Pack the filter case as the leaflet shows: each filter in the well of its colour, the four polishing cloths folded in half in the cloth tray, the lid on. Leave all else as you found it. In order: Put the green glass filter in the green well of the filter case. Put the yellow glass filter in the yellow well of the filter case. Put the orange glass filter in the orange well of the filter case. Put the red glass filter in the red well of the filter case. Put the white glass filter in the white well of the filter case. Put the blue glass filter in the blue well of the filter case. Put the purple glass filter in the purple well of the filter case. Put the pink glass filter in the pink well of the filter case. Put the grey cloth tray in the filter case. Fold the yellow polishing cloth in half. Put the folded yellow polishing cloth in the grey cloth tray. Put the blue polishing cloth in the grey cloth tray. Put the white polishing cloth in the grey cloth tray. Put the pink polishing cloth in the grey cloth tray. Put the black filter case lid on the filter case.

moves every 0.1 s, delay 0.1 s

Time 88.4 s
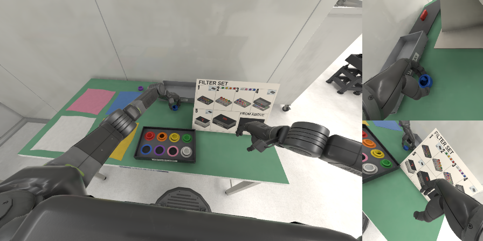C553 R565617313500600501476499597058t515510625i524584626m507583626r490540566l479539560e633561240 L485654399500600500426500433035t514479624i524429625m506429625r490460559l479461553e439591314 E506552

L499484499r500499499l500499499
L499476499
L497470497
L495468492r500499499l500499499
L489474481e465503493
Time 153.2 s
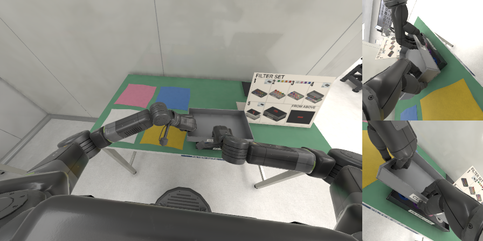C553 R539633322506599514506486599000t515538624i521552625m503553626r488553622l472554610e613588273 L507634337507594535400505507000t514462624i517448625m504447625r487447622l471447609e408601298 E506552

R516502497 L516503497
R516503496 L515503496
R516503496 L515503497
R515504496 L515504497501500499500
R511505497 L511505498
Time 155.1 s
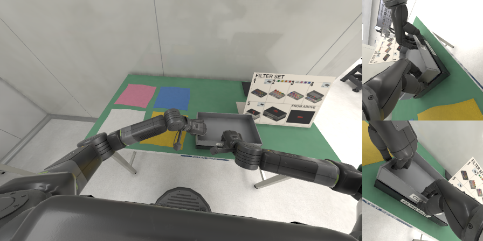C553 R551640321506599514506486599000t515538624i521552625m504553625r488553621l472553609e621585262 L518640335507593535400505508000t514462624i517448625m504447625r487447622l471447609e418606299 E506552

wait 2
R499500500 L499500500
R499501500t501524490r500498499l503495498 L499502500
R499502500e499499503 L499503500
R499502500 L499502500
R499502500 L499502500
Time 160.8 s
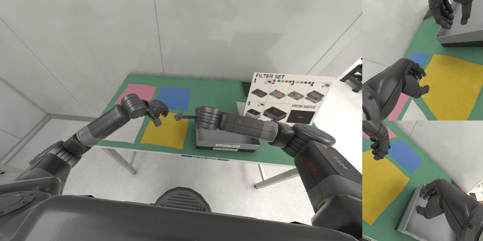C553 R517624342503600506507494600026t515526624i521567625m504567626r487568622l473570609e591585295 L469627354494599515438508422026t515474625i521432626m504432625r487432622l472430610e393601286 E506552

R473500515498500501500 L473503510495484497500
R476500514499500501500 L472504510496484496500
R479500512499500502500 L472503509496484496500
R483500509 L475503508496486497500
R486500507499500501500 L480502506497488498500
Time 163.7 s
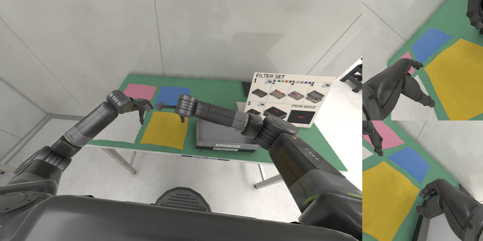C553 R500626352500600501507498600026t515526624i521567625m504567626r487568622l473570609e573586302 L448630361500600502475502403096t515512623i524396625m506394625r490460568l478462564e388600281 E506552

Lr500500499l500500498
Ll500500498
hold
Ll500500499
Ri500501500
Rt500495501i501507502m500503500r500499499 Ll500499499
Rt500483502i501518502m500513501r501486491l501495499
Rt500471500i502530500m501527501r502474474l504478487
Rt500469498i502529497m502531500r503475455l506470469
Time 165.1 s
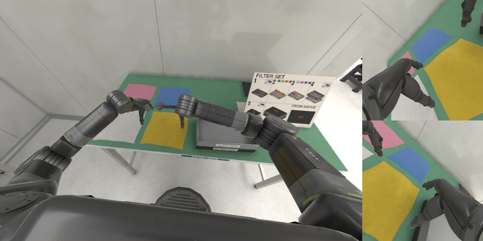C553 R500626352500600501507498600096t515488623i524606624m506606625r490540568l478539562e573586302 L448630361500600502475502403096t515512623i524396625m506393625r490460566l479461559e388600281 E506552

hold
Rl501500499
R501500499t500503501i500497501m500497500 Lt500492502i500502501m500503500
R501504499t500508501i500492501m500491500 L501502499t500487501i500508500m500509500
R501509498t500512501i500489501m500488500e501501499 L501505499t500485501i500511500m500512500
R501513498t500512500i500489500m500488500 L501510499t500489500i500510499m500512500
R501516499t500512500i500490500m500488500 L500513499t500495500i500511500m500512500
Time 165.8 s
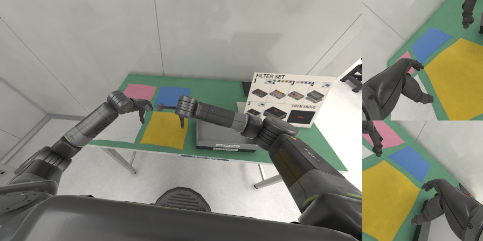C553 R500627352500600501507499600091t515494624i524599626m506600625r490540566l479539560e573587302 L448631361500600502475502403085t515502624i524403626m506400625r490460566l479461559e388600281 E506552

R501518499t500502500i500501500m500499500 L500516499t500495500i500506500m500506500
R500519499t500510500i500496500m500495500r500500499l500500499 L500515499t500496500i500504500m500505500
R501518499t500504500i500499500m500497500r500500499 L501515499t500496500m500501500
R501518499i500497500m500495500r501500500 L501515499t501487499i500506500m500506499r500499498l500500498
R501518498i500497500r500500501 L501515499t500498500i500502500m500502500r500499500l501500500
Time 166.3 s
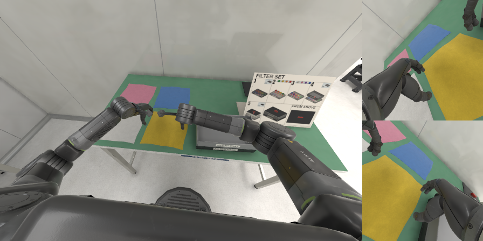C553 R500637352500600501507499600063t515510624i524588626m506587625r490540566l479539559e573590300 L448639361500600502475502403062t515491624i524415625m506414625r490460566l479461559e389602279 E506552

R501518499 L501515498t500503500i500499500l500500501
R500518499i500501500 L501516498r500500501
R501519499t501511500i500497500m500494500r500500498l500500499e499505497 L501515499
R501519498t500501500i500499500m500499500r500501500l500500501 L500515499
R501518499t500504500i500498500m500498500l501500500 L500515499500499500500
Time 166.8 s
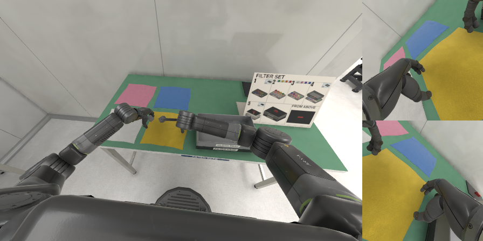C553 R500647352500600501507499600058t515512624i524586626m506583625r490540566l479539559e572595298 L448648361500600502475502403059t515490624i524416625m506416625r490459566l478461560e390605277 E506552

R501515499t500495500m500503500r500500501l500500501 L501512499
R501511499t500496500 L501508499
R501506499
L501501499
hold
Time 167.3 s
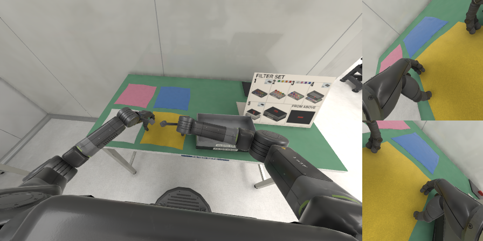C553 R500654352500600501507499600059t515510625i524584626m506584625r490540566l478539560e571597296 L448654361500600501476502403060t515490624i524416625m506416625r490459566l478461560e392607275 E506552

hold
hold
R501500499 L501499499
R501501499 L501500499
R501501500 L500502499
R501501500 L500502499
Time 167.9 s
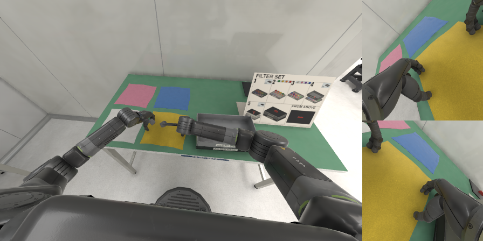C553 R500655352500600501507499600060t515510624i524584626m506585625r490540566l478539560e571597296 L448654361501600502476502403060t515490624i524416625m506416625r490459566l478461560e392607276 E506552

R501501500 L501502499
R501502499 L501501499
L501501499
R501502499
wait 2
Ri500501500 Lt501494500i500502500m500502500
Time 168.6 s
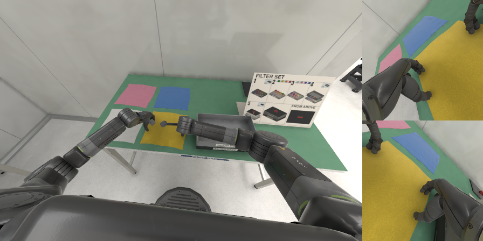C553 R500655353500600501507499600061t515509624i524584626m506585625r490540566l478539560e571598296 L448655361500600502476502403060t514491624i524416625m506416625r490459566l478461560e392607276 E506552

Rt501512499i500496499m500495499r500500498l501500499 Lt501483499i499508500m500508499r500500498l501500498
Rt502523497i499490499m500489498r500500497l501500497 Lt502472496i499513499m500513498r500500497
Rt502532494i499486498m500485497r500500497 Lt502471494i499513498m500513497l501500497
Rt500497500i500501500m500502501r500500501l500500501 Lt500510501i501496500m500496501r500500502l500500501
Rt499483502i501506501 Li501490501m500491502r500500502
Rt499478503i501509501 Li501487502m500491502
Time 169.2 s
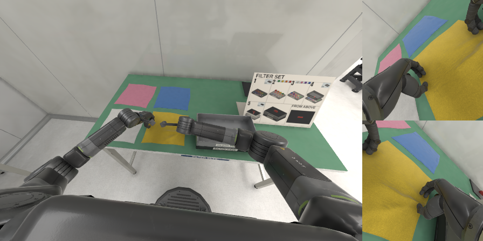C553 R500655353500600501507499600027t516532621i523574624m506572623r490540564l479539557e571598296 L448655361500600501476502403021t516464620i523429624m506429623r491460564l479461557e392608276 E506552

Rt499483502m501504501r500500501 Lt500514501i500495501
Rt499485501i500501500 Lt500513500i501500500
Rt499486500i500499500 Lt500512500i500502500
R501499498 L501498499t500511500
R501499499 Lt500510500
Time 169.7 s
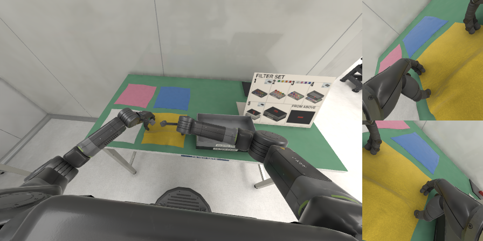C553 R500655353500600502507498600054t515513625i524582625m507582626r490540566l479539559e571597296 L448655361501600502476502403053t515486624i524418626m506419625r491460566l479461559e392607275 E506552

Rm499500500 L501499499
Rt500504500 Lt500497500
Rt501508500 Lt500493501
R501498499 L501497499t500496501i500497500m500497500
R501495499t500505500 L500495499t500498500m500496500
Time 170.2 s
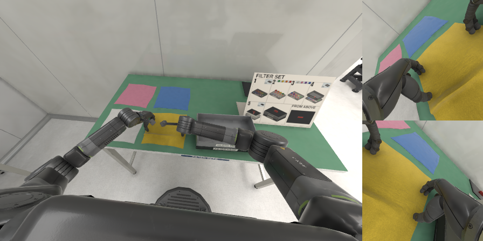C553 R500655353500600501507499600059t515508624i524582625m506582626r490540566l479539559e571597296 L448655361500600502476502403059t515492624i524419626m506418625r491460566l479461559e392607276 E506552

R501493499t500503500i500498500m500498500 L500493499t500496500i500503500m500503500
R500494499t500505500i500497500m500497499 L500494499i500504500
R500496500500499500500t501516498i499492499m500491498r500500498l500500498 L501495498501499500500t500496500
Rt500501500i500499500m500499500r499500500l501500500 L501497497t500490499i500504499m500504499
R501498500501498501500r500500501l500500501 L501498496500498500500t500499500i500501500m500501500
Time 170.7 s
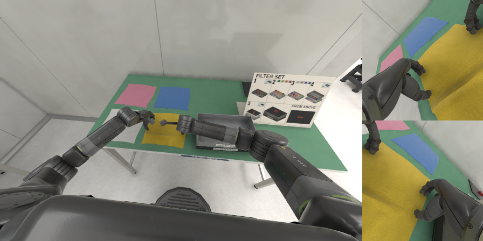C553 R500653353500600501507499600045t515518624i524578625m506577625r490540566l479539559e571597296 L448653361501600502476502403052t515487625i524420626m506420625r491460566l479461559e392607276 E506552

Rr500500501l500500501 L500499496t500501500
R501499499500498500500 L501499496500498500500m500499500
L500499497
R500499500500498500500 L501498497500499500500
L500498496500499500500
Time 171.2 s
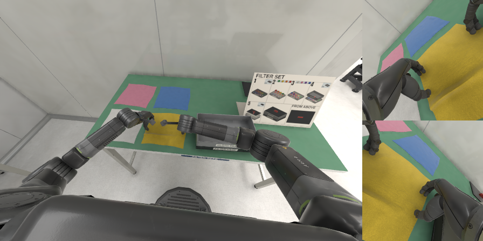C553 R500653353500600502504498600049t515514624i524579625m506579625r490540566l479539560e572597296 L448653360501600502479502402049t515485625i524421626m506421625r491460566l479461559e391607275 E506552

R501499500 L500499496500498500500
R501499500500499500500 L500499496
R501499500500498500500 L501499496500499500500
R501500500 L501499497500499501500
L501500498
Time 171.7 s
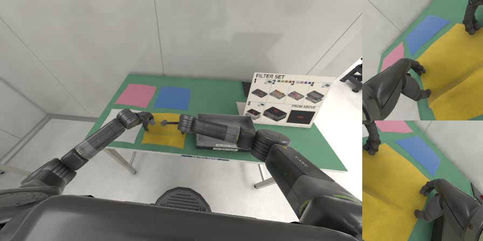C553 R499653354500600502502498600050t515514624i524579625m506579625r490540566l479539560e572596296 L448653358501600502481502402049t515485625i524421626m506421625r491460566l479461559e391608274 E506552

R501502499 L501501498500499500500
R501502499 L501502498
hold
R500499499
hold
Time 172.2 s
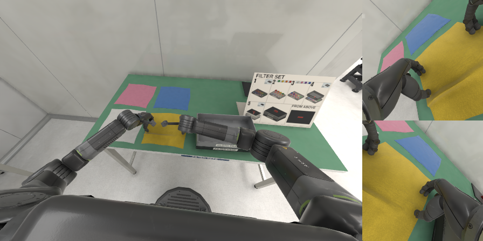C553 R499654354500600502501498600050t515514624i524579625m506579625r490540566l479539560e572597296 L448654358500600502483502402049t515485625i524421626m506421625r491460566l479461559e391608273 E506552

hold
R501500499500499500500 L500499499
R501501499 L500500500
R501502500 L500501500
L501502499
R501501499499500501500 L501502499
R501501499
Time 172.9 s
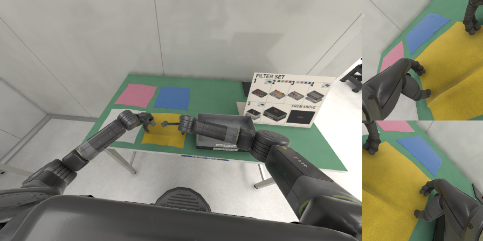C553 R499655354500600502500498600050t515514624i524579625m506579625r490540566l479539560e572597296 L448654358500600502482502402049t515485625i524421626m506421625r491460566l479461559e392608273 E506552

L501500499
hold
hold
Rt500506500i500495500m500495500 Lt500495500i500506499m500505500
hold
Ri500495500 Lt500494500i500505500m500505500
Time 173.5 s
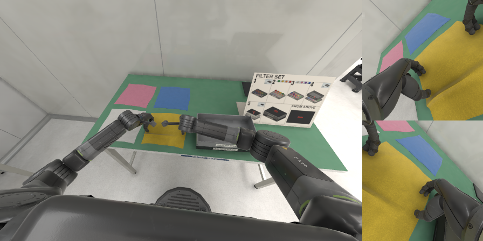C553 R499655354499600501500499600047t515515624i524576625m506577625r490540566l479539560e572597296 L448655358500600501482501402045t514485625i524425625m506424625r491460566l479461559e392609273 E506552

Rt500505500i500495500m500495500 Li500504500m500504500
Rt500505500i500495500m500495500 Li500504500m500504500
R501501500t500505500i500495500m500495500 Lt501494500i500505500m500504500
Rt500506500i500495500m500495500 Li500504500m500504500
Rt501507500i500495500m500495500 Lt501498499i500504500m500504500
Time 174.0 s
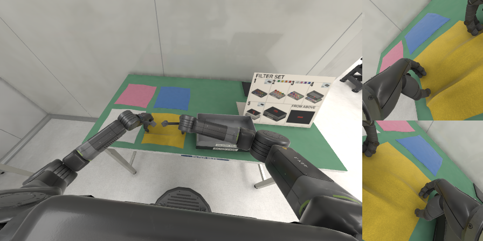C553 R499655354499600501500499600037t514518625i524568625m506571626r490540566l479539560e572597296 L448655358500600501482501402037t514483625i524432625m506430625r491460566l479461559e392609273 E506552

Rt501503500i500495500m500494500 Li500505500m500504500
Rt501502499i500495500m500494500 Lm500504500
Ri500495500m500494499 Li500505500m500504500
Ri500494500m500494500 Li500505500m500504500
Ri500494500m500494500 Li500505500m500505500
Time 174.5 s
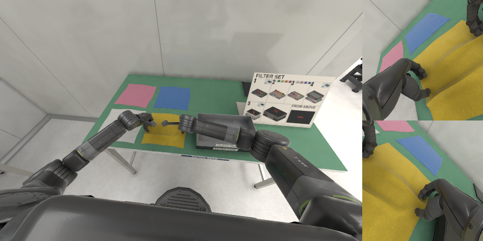C553 R499655354499600501500499600029t515519624i524561626m506565626r490540566l479539560e572597296 L448655358500600501482501402031t515483624i524438625m506436625r491460566l479461559e392609273 E506552

Ri500494500m500494500 Li500506500m500505500
Ri500493499m500493499 Li500506499m500505500
Ri499493499m500493499 Li500507499m500505500
Ri499494499m500494499 Li499506500m500505500
Ri500495499m500494499 Li499505500m500505500
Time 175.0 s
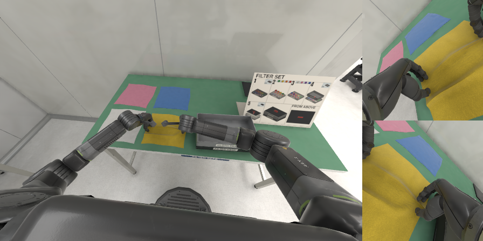C553 R499655354499600501500499600018t515521624i524551625m506556626r490540566l479539560e572597296 L448655358500600502482502402022t515482624i524446625m506444626r491460566l479461559e392609273 E506552

Rm500495499 Li500506499m500506499
Rm500495500 Lm500506500
Rm500495500 Lm500506500
Rm500495500 Lt500496500i499500500m500501499
Rt500514498i498498499m499495497r500500499l500500499 Lt501485498i498505498m499506496r500500499l500500499
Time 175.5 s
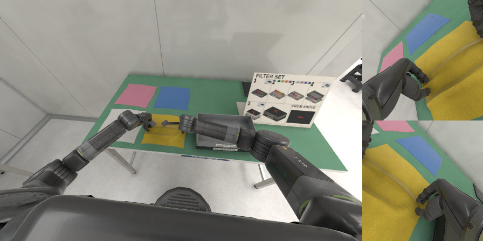C553 R499655354499600501500499600013t515521624i524547624m507550626r490540566l479539560e572597296 L448655358500600502482502402015t515481624i524453625m506450626r491460566l479461559e392609273 E506552

Rt502525494i497493497m499491494r500500497l501500497 Lt502475495i496510496m499510494r500500497l500500497
Rt503531490i496489495m498488492 Lt503470491i496513494m499513493
Ri496489495r500500497l501501497 Lt502476492m499510495r499500497l501499497
Rt502522492m498492496r500500497 Li497511494m499509496r499500497
Rt502523491m498491496r500500497l500500498 Lt502476491l501499498
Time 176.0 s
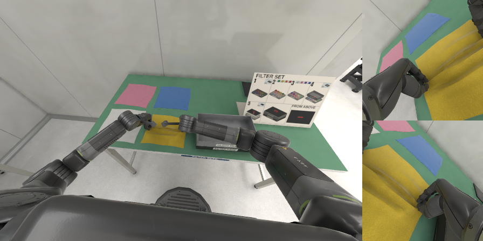C553 R499655354499600501500499600000t516533623i523545624m506543622r490540562l479540556e572597296 L448655358500600502482502402000t516469623i521455624m505458622r490460562l479460556e392609273 E506552

Rt502525491r500500497l500500498 Lt502476491r500499497l500500498
Rr500500497l500500498 Lt501476491i495512494l500500498
Rt502525490r500501497l500501498 Lr500499497l500500498
Rl500501498 Lt501476491l500499498
Rl500501498 Lr500499498
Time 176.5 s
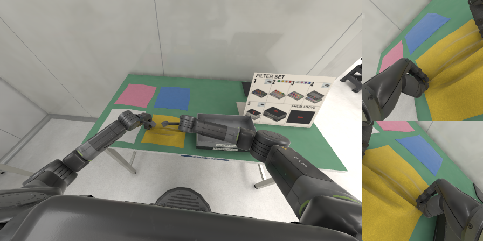C553 R499655354499600501500499600000t517535623i524545624m505540622r490540558l479541553e572597296 L448655358500600502482502402000t518467623i524454624m505459622r490459558l479459552e392609273 E506552

Rr500501499 Ll500499499
R501497499l500501499 L501496499t501476490r500499499
R501493499r499501499 L501492499
R501489499r499501499 L500488500
R500487499r500502499 L501487499m499507496
R500487499 L501487499
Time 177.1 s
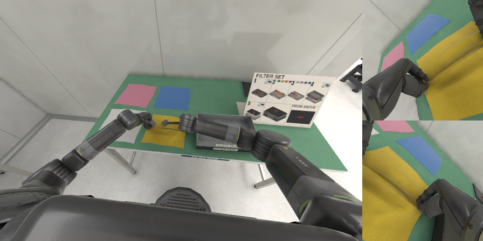C553 R500653354499600501500499600000t517535623i524545624m505539621r490542556l478542551e573596296 L448653358500600502483502402000t518467623i525454624m505459622r490457556l478458551e391608273 E506552

R501487499r500501500 L501487499
R501486499 L500486499
R501484499e501491505 L501484499
R500481499 L501480499
R500477499 L501477499
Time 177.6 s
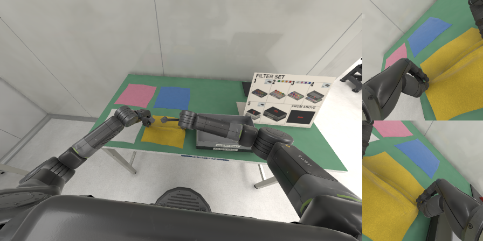C553 R499647354499600501500499600000t517535623i524545624m505539621r490543556l478542551e573594298 L448647358500600502482502402000t518467623i525454624m505460622r490457556l478458551e390606275 E506552

R501476499 L501476499
R501475499 L501476499
R501476500 L501475499
R500475500 L500475499
R501476499 L501475499
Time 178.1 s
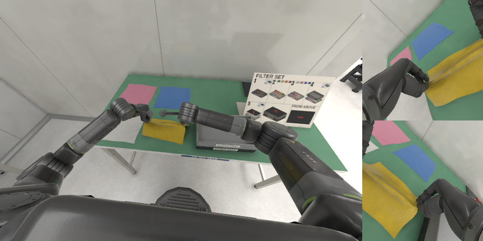C553 R499636354499600501500499600000t517535623i524545624m505539621r490543556l478542551e574589300 L448636358500600502483502402000t518467623i525454624m505460622r490457556l478458551e389603277 E506552

R501475499e500487507 L501476499
R501476499e500486507 L501475499
R501476499 L500476499
R501481498 L500480499
R500485499 L501486499
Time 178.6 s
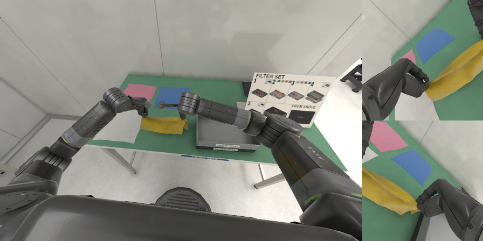C553 R499624354499600501500499600000t517535623i524545624m505539621r490543556l478542551e575583303 L448624358500600502482502402000t518467623i525454624m505460622r490457556l478458551e388600281 E506552

R501492499 L502491499
hold
R501499499
hold
hold
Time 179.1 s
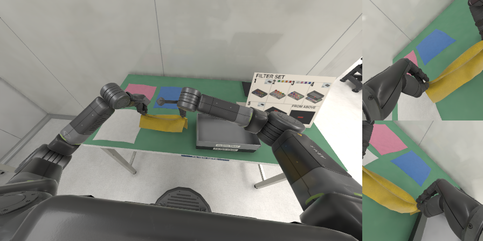C553 R499620354499600501500499600000t517535623i524545624m505539621r490543556l478542551e575582303 L448620358500600502482502402000t518467623i525454624m505460622r490457556l478458551e389599283 E506552

hold
hold
hold
hold
hold
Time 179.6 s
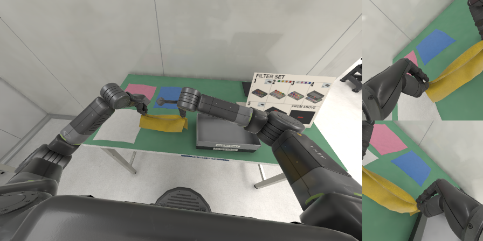C553 R499620354499600501500499600000t517535623i524545624m505539621r490543556l478542551e575582303 L448620358500600502482502402000t518467623i525454624m505460622r490457556l478458551e389599283 E506552

hold
hold
hold
hold
hold
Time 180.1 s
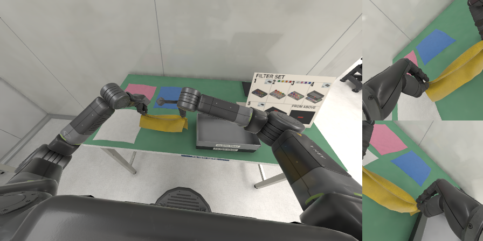C553 R499620354499600501500499600000t517535623i524545624m505539621r490543556l478542551e575582303 L448620358500600502482502402000t518467623i525454624m505460622r490457556l478458551e389599283 E506552

hold
hold
hold
hold
hold
